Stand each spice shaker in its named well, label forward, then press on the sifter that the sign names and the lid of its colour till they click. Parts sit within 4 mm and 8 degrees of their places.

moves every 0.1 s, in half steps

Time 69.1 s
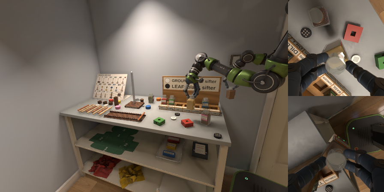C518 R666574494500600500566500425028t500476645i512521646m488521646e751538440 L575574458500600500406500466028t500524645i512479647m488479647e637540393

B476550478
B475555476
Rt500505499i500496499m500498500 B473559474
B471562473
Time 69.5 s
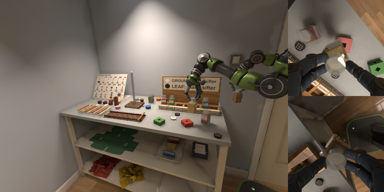C518 R665574473500600500561500421028t500476645i512522646m488521646e747538414 L572574443500600500404500472028t500524645i512479647m488479647e630540374

B470565471
B469568470
B468569470
B468569470
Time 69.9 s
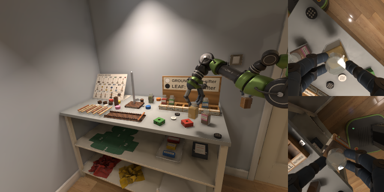C518 R662574447500600500554500416028t500476645i512522646m488521647e738538381 L567574425500600500402500481028t500524645i512479647m488479647e618540352

B469569470
B469568470
B470566471
B471563472
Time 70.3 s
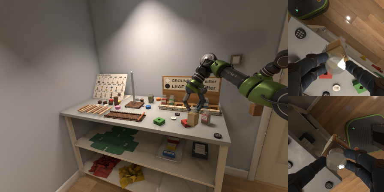C518 R656574421500600500547500412028t500476645i512522646m488521647e727538349 L560574407500600500401500489028t500524645i512479647m488479647e605540330

B473559474
B474555476
B476550478
B479545480
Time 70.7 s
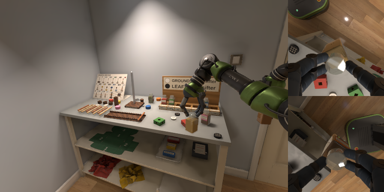C518 R650574399500600500540500409028t500476645i512522646m488521647e716538323 L553574392500600500400500496028t500524645i512479647m488479647e593540313

B482539483
B485532486
B488525488
B491518491
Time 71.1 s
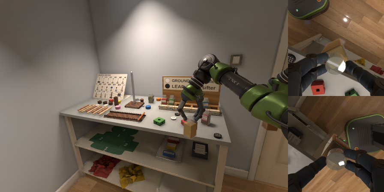C518 R645574387500600500536500407028t500476645i512522646m488521647e708538308 L548574384500600500400500500028t500524645i512479647m488479647e585540303

B495511495
hold
B502503499
B506506498
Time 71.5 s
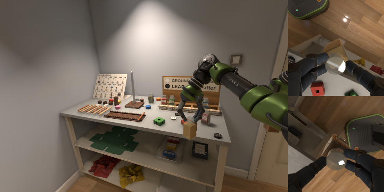C518 R645574385500600500535500407028t500476645i512522646m488521647e706538305 L548574383500600500400500501028t500524645i512479647m488479647e583540301

B510512496
B514516495
B517521493
B521524492
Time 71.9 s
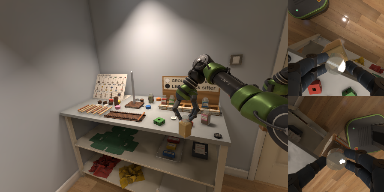C518 R639574387500600500534500406028t500476645i512522646m488521647e699538306 L542574386500600500400500503028t500524645i512479647m488479647e575540304

B524528490
B528531489
B531535488
Rm500496499 B535539487
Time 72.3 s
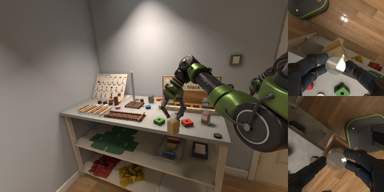C518 R628574390500600500532500405028t500476645i512522646m488521647e683538308 L531574392500600500400500505028t500524645i512479647m488479647e560540310

B537542485
B540545484
B542547483
B545550483
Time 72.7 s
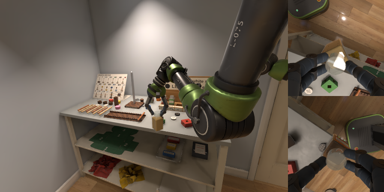C518 R607574398500600500527500404028t500476645i512522646m488521647e661538312 L510574404500600500401500510028t500524645i512479647m488479647e537540320

B547552482
B549554481
B550555480
B551557480
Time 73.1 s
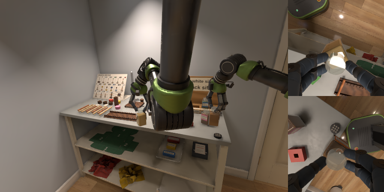C518 R584574407500600500522500402028t500476645i512522646m488521647e634538319 L488574419500600500401500516028t500524645i512479647m488479647e511540333

B552558480
B553558480
B553558480
B553559479
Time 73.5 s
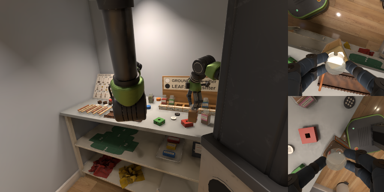C518 R560574419500600500516500401028t500476645i512522646m488521647e605538328 L465574436500600500402500521028t500524645i512479647m488479647e483540349

B553559479
B552558480
B551556481
B550555480
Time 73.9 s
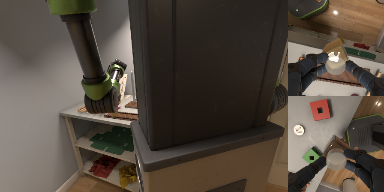C518 R540574430500600500511500401028t500476645i512522646m488521647e576538339 L445574453500600500403500526028t500524645i512479647m488479647e456540366

B549554481
B547552482
B545550483
B542548483
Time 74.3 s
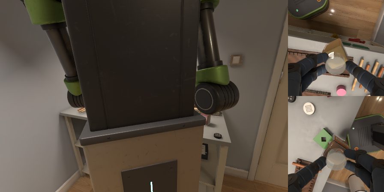C518 R517574445500600500505500400028t500476645i512522646m488521647e551538350 L424574473500600500405500532028t500524645i512479647m488479647e433540384

B540545484
B537542485
B535538487
B531535488
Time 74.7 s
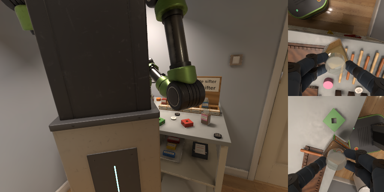C518 R503574455500600500501500400028t500476645i512522646m488521647e531538359 L411574486500600500407500536028t500524645i512479647m488479647e414540399

B528531489
B524528490
B521524491
B518520493
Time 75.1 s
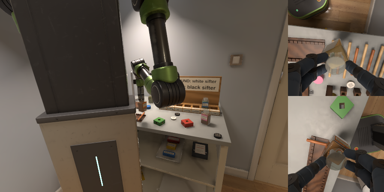C518 R491574464500600500498500400028t500476645i512522646m488521647e518538366 L400574499500600500408500539028t500524645i512479647m488479647e402540409

B514516495
B510512496
B506507497
hold
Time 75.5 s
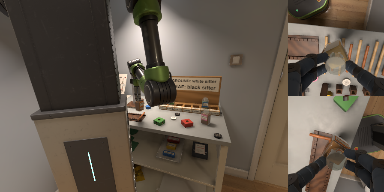C518 R486574468500600500497500400028t500476645i512522646m488521647e512538369 L396575503500600500408500540028t500524645i512479647m488479647e397540414

hold
R506498499
R516496512499508498500
R530494528497516497500
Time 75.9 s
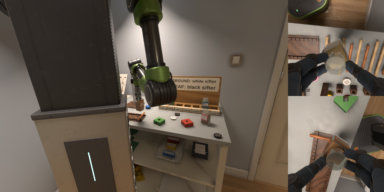C518 R487574467500600500497500400028t500476645i512522646m488521647e512538370 L397574503500600500408500540028t500524645i512479647m488479647e397540414

R551490545496526495500
R570488559494534496500
R588486566496540495500
R604488568496544495500
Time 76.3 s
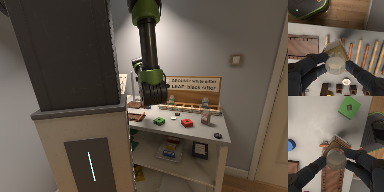C518 R496573475502600497482497402028t500476645i512522646m488521647e506541379 L396574503500600500408500540028t500524645i512479647m488479647e397540414

R615490563496544495500
R623494555498544496500
R628498546500542496500
R630500536503540497500
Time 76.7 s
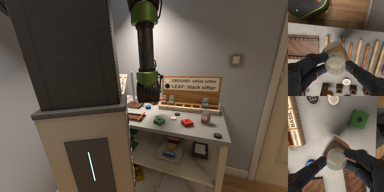C518 R517572487502600494455496411028t500476645i512522646m488521647e502543392 L396574503500600500408500540028t500524645i512479647m488479647e397540414

R633502529503540497500
R635504523504538498500
R636506521504538498500
R635508519504538498500
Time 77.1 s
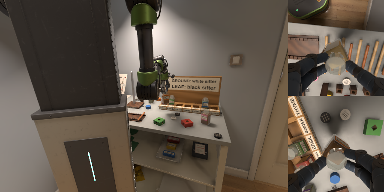C518 R540573492501600495436497423028t500476645i512522646m488521647e503543402 L396574503500600500408500540028t500524645i512479647m488479647e397540414

R634510517504538498500
R634512515504536498500
R634514515504536498500
R635516514504536498500
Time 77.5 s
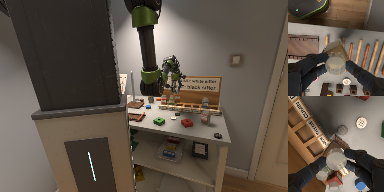C518 R562575495500600497421498438028t500476645i512522646m488521647e509542412 L396574503500600500408500540028t500524645i512479647m488479647e397540414

R635518513502536499500
R632520511502536499500
R623522511501534497500
R611522510501530497500 Lt500495499m500506498
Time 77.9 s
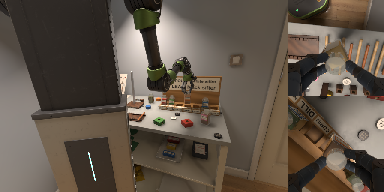C518 R585579497499600498410498456028t500476645i512522646m488521647e519539422 L397574503500600500408500540028t500524645i512479647m488479647e397540414

R594520509501526497500
R577518505500520500500
R554512504500516500500
R540508502500512500500
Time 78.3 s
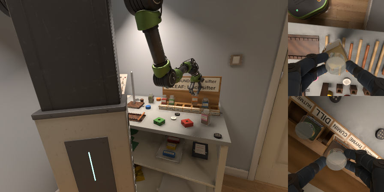C518 R599583499498600498405498468028t500476645i512522646m488521647e527535428 L397574503500600500408500540028t500524646i512479647m488479647e397540414

R522502501
hold
R501498497501500497500i500497500
hold
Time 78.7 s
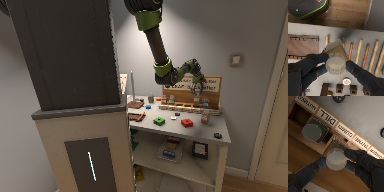C518 R602584499498600498404498471028t500476645i512522646m488521647e529534430 L397574503500600500408500540028t500524646i512479647m488479647e397540414

hold
hold
hold
R497496499
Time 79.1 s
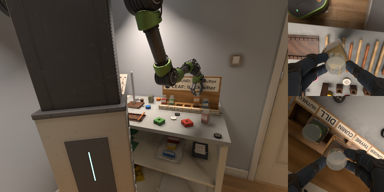C518 R602584499499600498404499471028t500476645i512522647m488521647e529534430 L397574503500600500408500540028t500524646i512479647m488479647e397540414

hold
hold
R493496494500502500500
R489500490498504501500
R491506489
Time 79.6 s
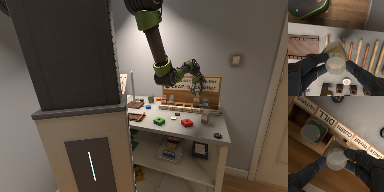C518 R601584498499600497404498472028t500476645i512522647m488521647e528534429 L397574503500600500408500540028t500524646i512479647m488479647e397540414

R494510492
R497512497
R497514499
R497516499
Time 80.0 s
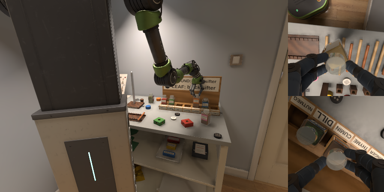C518 R601587498499600497404498472028t500476645i512522647m488521647e528535429 L397574503500600500408500540028t500524646i512479647m488479647e397540414

R498518496
R498512496
hold
hold
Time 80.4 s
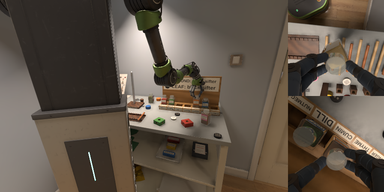C518 R601589498499600497404498472028t500476645i512522647m488521647e528535429 L397574503500600500408500540028t500524646i512479647m488479647e397540414

hold
R499510498
R499522498502498499500t500504499m500497499
R501524497t500501500i500499500m500499500
Rt500499500i500501500m500501500
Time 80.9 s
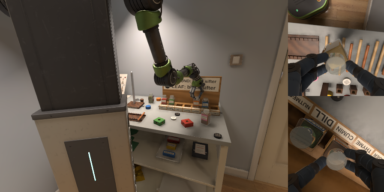C518 R601592498499600497404498472028t500476646i512522647m488521647e528535429 L397574503500600500408500540028t500524646i512479647m488479647e397540414

Rt500498500i500502500m500502500
R497496497t500496500i500504500m500504500
R497478497t500495500i500505500m500505500
R495458498t500494500i500506500m500506500
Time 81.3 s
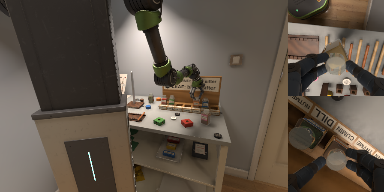C518 R601592498499600498404499472036t500473646i512526647m488525647e528535429 L397574503500600500408500540028t500524646i512479647m488479647e397540414

R477452502500496500500t500497500i500504500
R455460507500490500500t500498500m500504500
R424470512502482499500t500498500i500502500m500503500
R403472519502476499500
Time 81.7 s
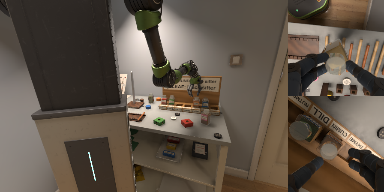C518 R595585499500600498406499467044t500469646i512530647m488530647e525536427 L397574503500600500408500540028t500524646i512479647m488479647e397540414

R383476523504472498500
R372480528504468500500m500501500
R365486531503466501500
R364490534503466501500
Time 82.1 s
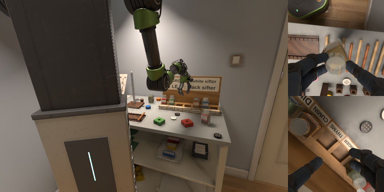C518 R575582504501600500413500451046t500468646i512531647m488531647e516539422 L396574503500600500408500540028t500524646i512479647m488479647e397540414

R366494538502466499500
R367496539502466499500
R368498543502466499500
R369500549502466499500
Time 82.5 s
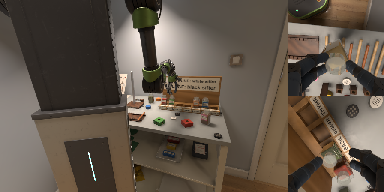C518 R553581511502600501424502435046t500468646i512531647m488531647e510541419 L396574503500600500408500540028t500524646i512479647m488479647e397540414

R372504557503466501500
R378506565501464502500
R387508576501464502500
R397510587500464500500
